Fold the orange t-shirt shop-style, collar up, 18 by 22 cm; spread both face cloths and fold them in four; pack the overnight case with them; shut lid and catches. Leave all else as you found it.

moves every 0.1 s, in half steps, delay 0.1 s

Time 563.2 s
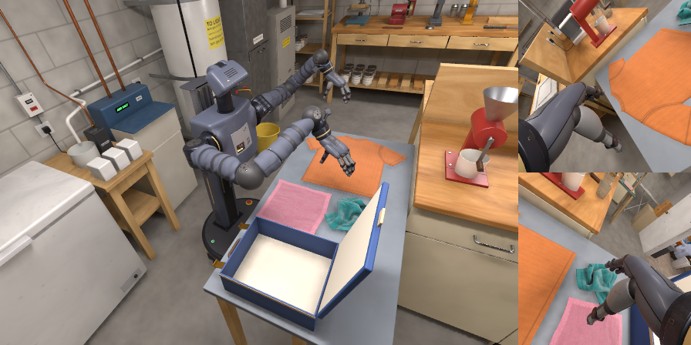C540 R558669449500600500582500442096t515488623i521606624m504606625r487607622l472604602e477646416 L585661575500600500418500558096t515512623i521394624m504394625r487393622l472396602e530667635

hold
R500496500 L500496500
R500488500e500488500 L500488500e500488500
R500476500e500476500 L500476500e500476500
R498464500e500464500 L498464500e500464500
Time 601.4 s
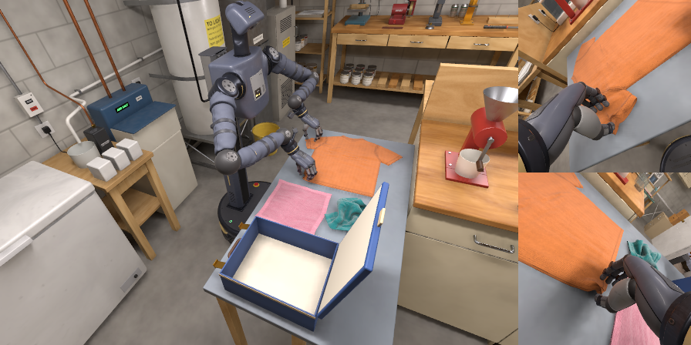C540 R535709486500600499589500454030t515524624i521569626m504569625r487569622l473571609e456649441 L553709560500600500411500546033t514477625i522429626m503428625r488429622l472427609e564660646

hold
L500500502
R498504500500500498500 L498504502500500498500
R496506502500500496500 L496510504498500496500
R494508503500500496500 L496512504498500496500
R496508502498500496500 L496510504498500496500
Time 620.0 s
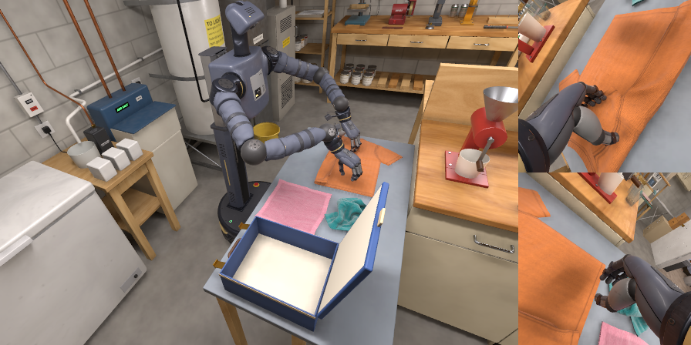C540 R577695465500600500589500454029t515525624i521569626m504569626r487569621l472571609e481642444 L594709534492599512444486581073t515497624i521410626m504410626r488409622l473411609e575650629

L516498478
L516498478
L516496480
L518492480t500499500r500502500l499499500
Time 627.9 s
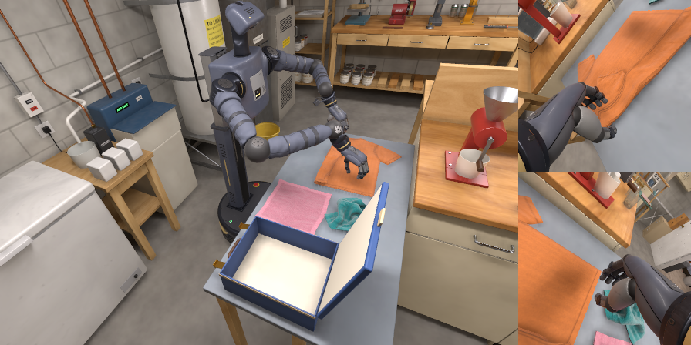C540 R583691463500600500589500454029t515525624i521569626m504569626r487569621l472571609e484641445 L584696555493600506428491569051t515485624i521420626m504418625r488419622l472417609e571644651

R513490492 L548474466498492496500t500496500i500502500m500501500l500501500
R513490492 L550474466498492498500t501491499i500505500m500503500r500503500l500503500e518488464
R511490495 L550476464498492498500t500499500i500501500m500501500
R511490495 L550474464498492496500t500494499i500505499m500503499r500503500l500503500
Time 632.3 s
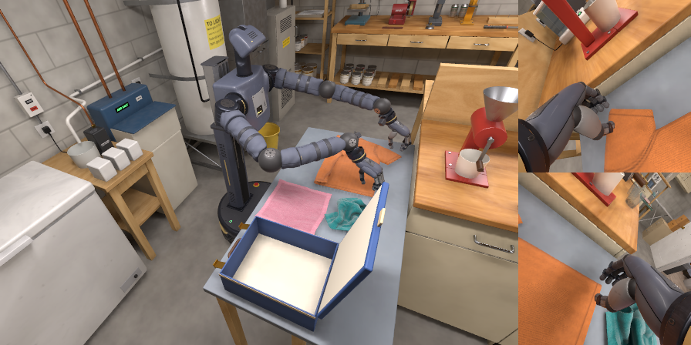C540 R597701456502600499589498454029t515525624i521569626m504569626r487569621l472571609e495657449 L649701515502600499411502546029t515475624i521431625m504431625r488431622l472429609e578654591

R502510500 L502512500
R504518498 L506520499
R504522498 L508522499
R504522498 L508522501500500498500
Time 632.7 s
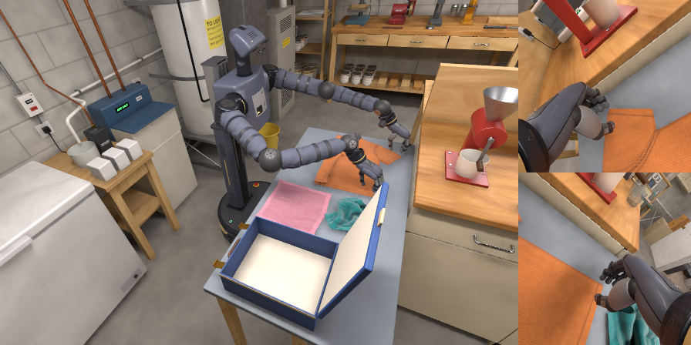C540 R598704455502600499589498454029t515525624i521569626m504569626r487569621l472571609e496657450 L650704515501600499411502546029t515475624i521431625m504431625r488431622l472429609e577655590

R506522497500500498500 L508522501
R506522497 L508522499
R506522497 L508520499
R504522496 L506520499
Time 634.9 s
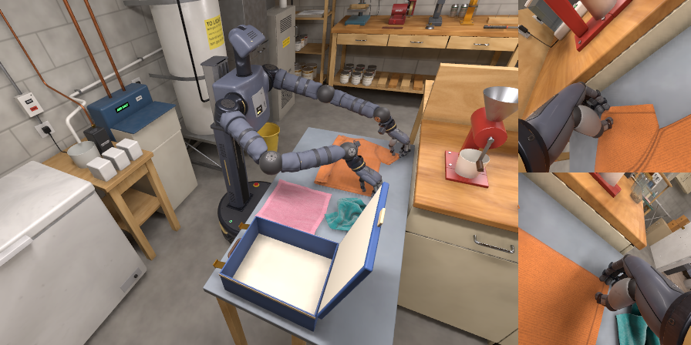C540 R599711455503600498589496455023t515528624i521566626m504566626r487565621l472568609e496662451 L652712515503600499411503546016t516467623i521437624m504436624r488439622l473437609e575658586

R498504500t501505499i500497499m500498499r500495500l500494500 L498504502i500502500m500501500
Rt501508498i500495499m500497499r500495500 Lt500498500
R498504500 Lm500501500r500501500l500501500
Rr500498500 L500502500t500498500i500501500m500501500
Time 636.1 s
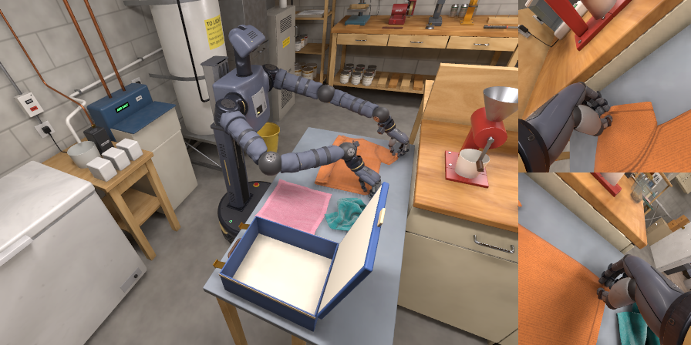C540 R598712455503600498589496454009t516537622i521559625m504561625r487558621l472560609e495662451 L651712515503600499411503546008t516463623i521441625m504439624r488444622l472441609e576658588

Rt500501500 Lt500498500
Rt500501500r500499500 L498502500
R498500500i500499499m500499500l500499500 L498502500i500502500m500501500l500501500
Rt500501500r500499500 L498502500t500499500r500501500
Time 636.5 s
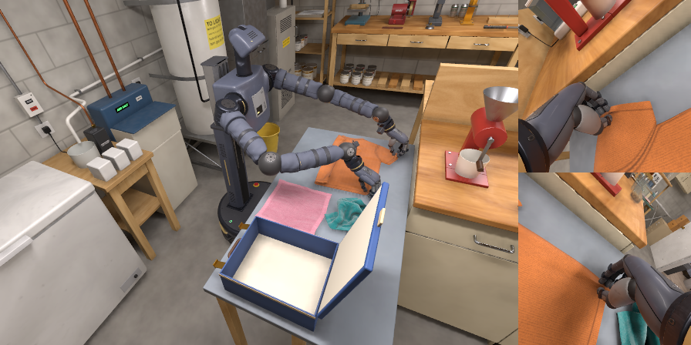C540 R597712455503600498589496454007t516538622i521559625m504561625r487557621l473559609e495662451 L651712515503600499411503546005t516461623i521442625m504440624r488444621l472442609e576659589

R498502502i500499500 L498502500t500499500m500501500
Lt500499500m500501500l500501500
Lt500499500i500501500m500501500r500501500l500501500
Ri500499500m500499500r500499500l500499500 Lm500501500
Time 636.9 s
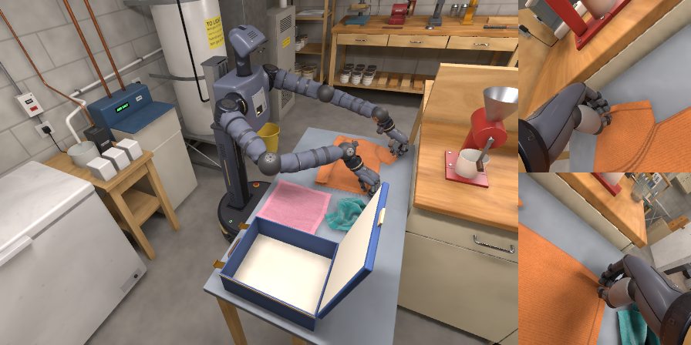C540 R597712456503600498589496454005t516539622i521558625m504560624r487556621l473558609e494662451 L650712516503600499411503546003t516460623i521443625m504441624r488445621l472443609e576659589

Rt500501500 L498502502t500499500i500502499m500501500l500501500
R498500500 Lm500501500r500501500
Ri500499500 Lt500499500m500501500l500501500
Rm500499500l500499500
Rr500499500 Li500502500
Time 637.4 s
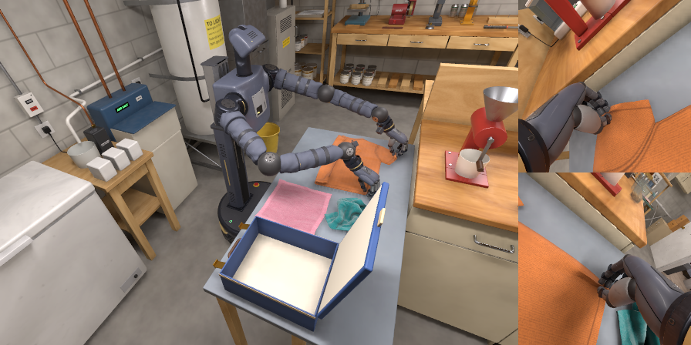C540 R597712456503600498589496454003t516540622i521557625m504558624r487555621l472557609e494662450 L650712516503600499411503546001t516459623i521443625m504443624r488447621l472444609e576659590

Ri500499500 Lm500501500
Rt500501500
Lt500499500r500501500l500501500
Li500502499m500501500
Ri500499499m500499500l500499500
Rr500499500 Li500503499
Lt500498500
Ri500499500
Lm500501500r500501500
L500502500t500498499l501501500
hold
Rt500501500
Li500504499l500501500
hold
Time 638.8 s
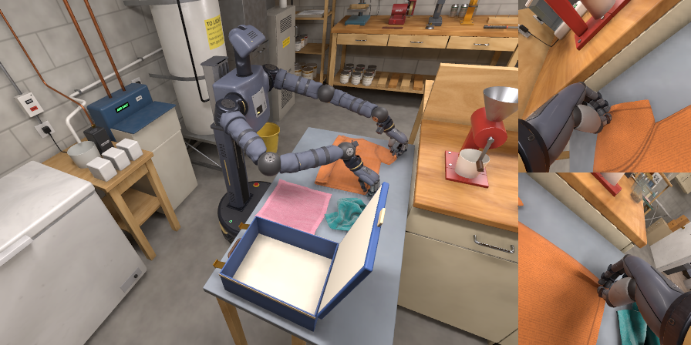C540 R597712456503600498589496454002t516540623i521556624m504558625r487553621l472555609e494662450 L650712516503600499411503546000t516459623i521444625m504444625r488448621l473447609e576659590

Rt500502500
Ri500498500m500499500
hold
Rr500499500l500499500
Rt500503499i500497499m500498500
Rl500498500
Rr500499500
hold
L500500500
R500498500 L500496500
R500492500 L498490502
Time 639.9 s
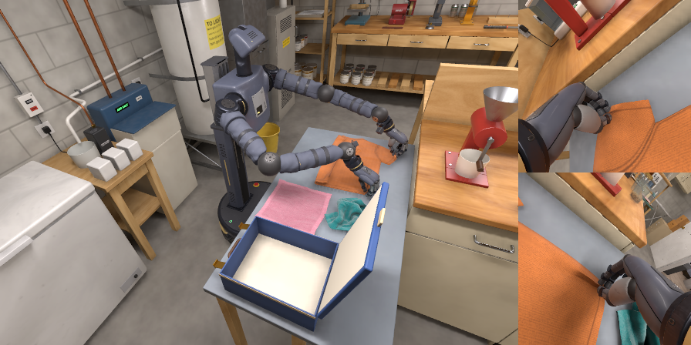C540 R597712456503600498589496454000t516540623i521555625m504556625r487552621l472553609e494662450 L650712516503600499411503546000t516459623i521444625m504444625r488448621l472447609e576659590

R500490500 L498484502
R498488502500500498500 L496482502498500498500
R496488502 L494482501
R494488503500500498500 L491480505500500498500
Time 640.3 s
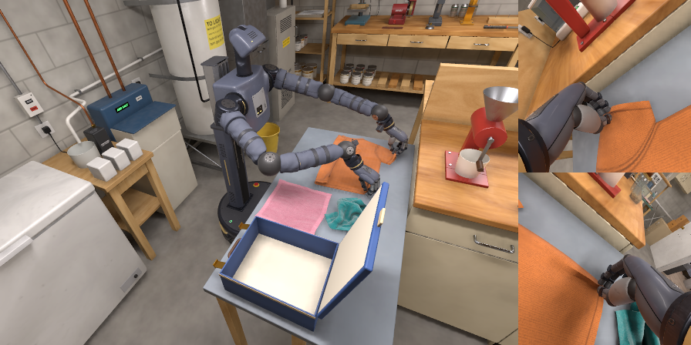C540 R597710456504600498589496454000t516540623i521555625m504556625r487552621l472553609e494662450 L650709516504600498411504546000t516459623i521444625m504444625r488448621l472447609e577659592

R494488503498500496500 L487474508498500496500
R493488505495500494500 L481468508497500494500
R489486507497500492500 L477466513497500492500e513492545
R487484508497500492500 L473462513495500493500
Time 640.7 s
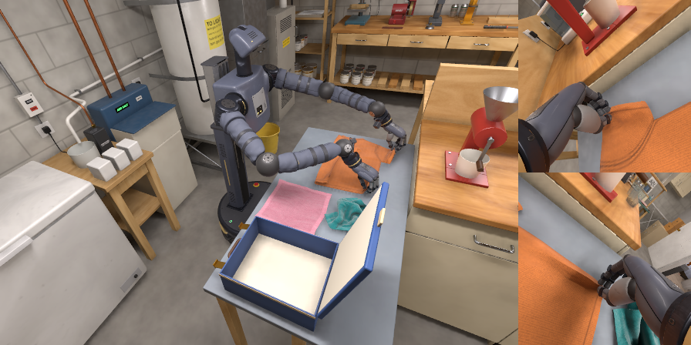C540 R596707456506600496589493455000t516540623i521555625m504556625r487552621l472553609e492661449 L647704517506600497411507546000t516459623i521444625m504444625r488448621l472447609e579659599

R489484505497500492500 L474462515495500494500
R489484505495500493500e485492490 L473462513497500494500
R489486507495500493500 L474464515497500492500
R487486506497500492500 L470466516495500493500
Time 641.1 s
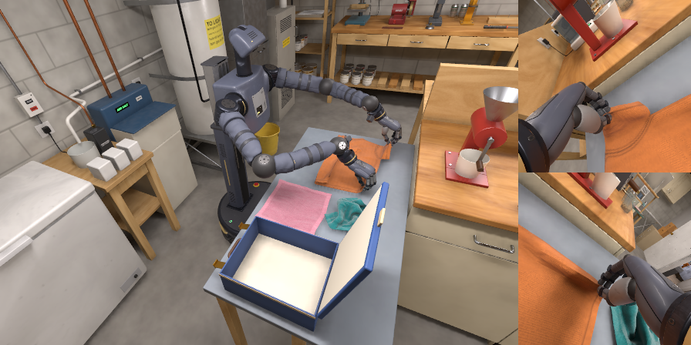C540 R593704458513599493588485455000t516540623i521555625m504556625r487552621l472553609e488660446 L641695520513599494412514545000t516459623i521444625m504444625r488448621l472447609e581657610

R485490508497500492500 L466472518495500493500
R485492508495500491500 L462476518495500493500
R483494508495500491500 L458480521495500491500
R481494510495500491500 L456482523495500491500
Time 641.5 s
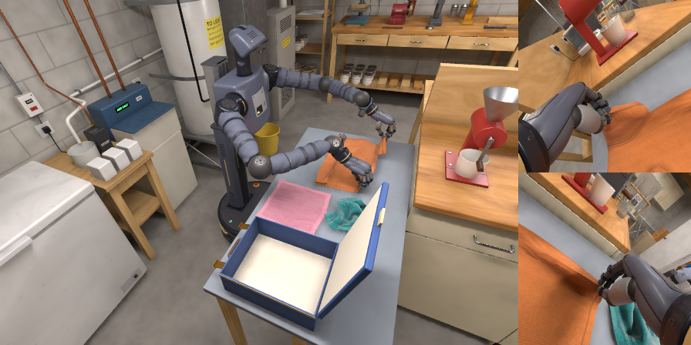C540 R590702459518598491587479455000t516540623i521555625m504556625r487552621l472553609e484661445 L635690524518598491413521545000t516459623i521444625m504444625r488448621l472447609e581657617

R481494510495500491500 L456482523495500491500
R481494510495500489500 L456482523495500491500
R481494510495500489500 L456484523495500491500e496500539
R483494508495500491500 L460484521497500490500
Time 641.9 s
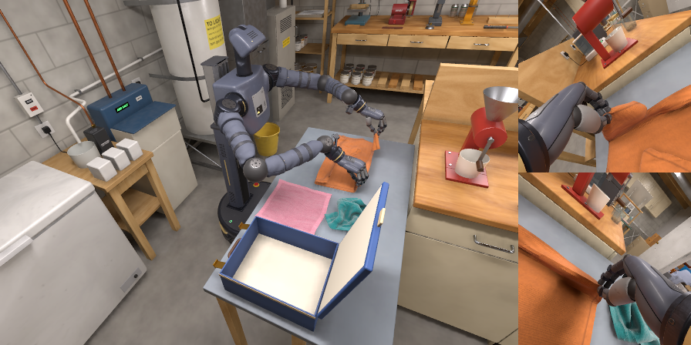C540 R587700461526596487585471456000t516540623i521555625m504556625r487552621l472553609e480663443 L625686528526596487415529543000t516459623i521444625m504444625r488448621l472447609e581659626

R489496505 L475490513497500494500
hold
hold
hold
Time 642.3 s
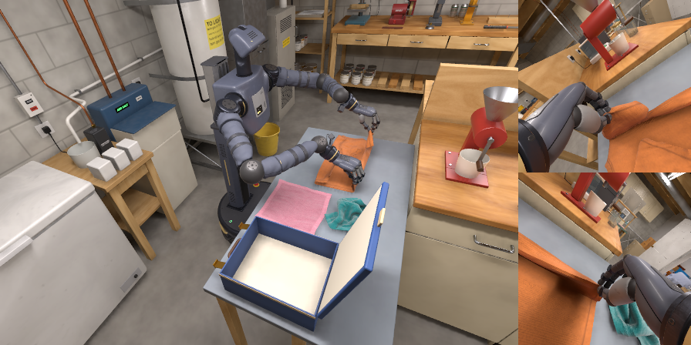C540 R584699462530594485584466457000t516540623i521555625m504556625r487552621l472553609e477664442 L620683531530594484416534543000t516459623i521444625m504444625r488448621l472447609e580659630

hold
hold
hold
hold
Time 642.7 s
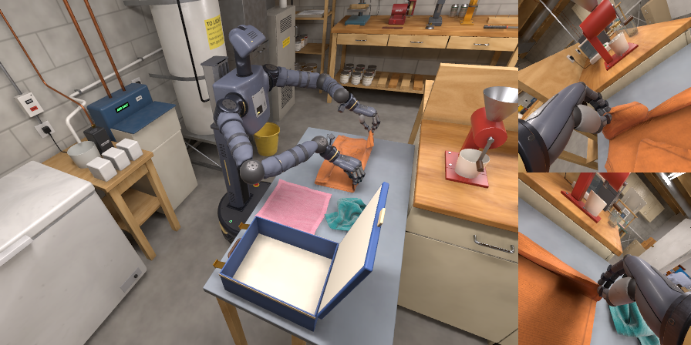C540 R584700462530594485584467457000t516540623i521555625m504556625r487552621l472553609e477664442 L620683531530594484416534543000t516459623i521444625m504444625r488448621l472447609e580659630

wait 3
R493502505498500496500 L483506508500500496500
R485504508495500493500 L466512518497500494500
R481506510495500493500 L456516523497500492500
R481504510497500492500 L456514523497500492500
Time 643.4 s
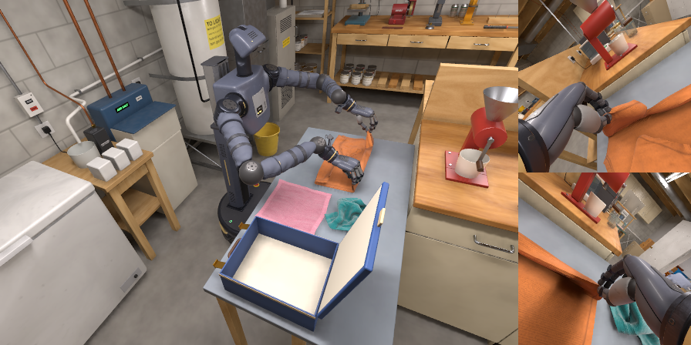C540 R583700463532593483583464458000t516540623i521556625m504556625r487552621l472553609e475665442 L617685533532593484417536543000t516459623i521444625m504444625r488448621l472447609e579660632

R481506510497500492500e483502496 L458516521495500493500
R483506508497500492500 L460516521495500494500
R483506508497500494500 L460518521497500494500e491510523
R483508508495500494500 L464518520497500492500
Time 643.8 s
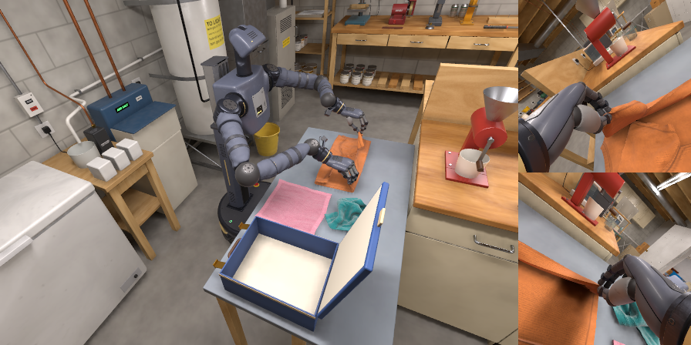C540 R579701465538590481580457459000t516540623i521556625m504556625r487552621l472553609e471666441 L607688538538591480419542541000t516459623i521444625m504444625r488448621l472447609e576664639

R487508508495500494500 L468520518497500494500
R489510507497500494500 L472524515498500496500
R491512505 L475526513498500496500
R491512505498500496500 L477528511500500496500
